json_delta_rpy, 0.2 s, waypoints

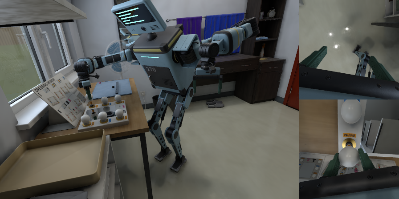R 569 -230 111, -1 0 -100, 30 95 0, 47. L 237 460 172, -1 1 -100, 41 -91 -1, 110. Base. Camera 987 789 474, -65 -66 -39, -68 72 -9

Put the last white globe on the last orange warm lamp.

{"right": {"position": {"x": 0.5, "y": 0.7, "z": -0.6}, "rotation": {"roll": 0.2, "pitch": -0.1, "yaw": -0.1}, "grip": 0.37}, "left": {"position": {"x": -0.2, "y": -0.3, "z": 0.2}}}
